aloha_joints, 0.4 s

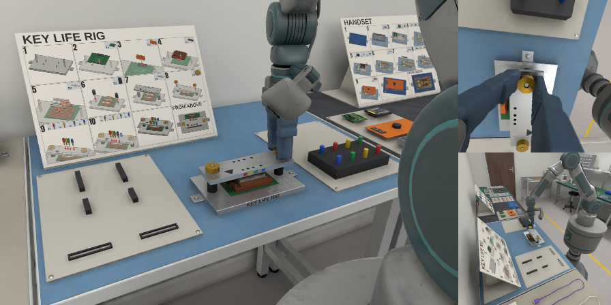R joints -1 36 109 -1 40 -97, 533 4 65, -8 -2 -100, -98 -17 9, 25. Torso joints 172. Base. Camera -105 198 396, 88 -11 -45, -12 -99 2
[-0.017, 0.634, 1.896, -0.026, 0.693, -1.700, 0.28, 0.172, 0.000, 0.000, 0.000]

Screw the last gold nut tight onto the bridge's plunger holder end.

[0.000, 0.632, 1.899, 0.100, 0.676, -0.894, 0.18, 0.172, 0.000, 0.000, 0.000]
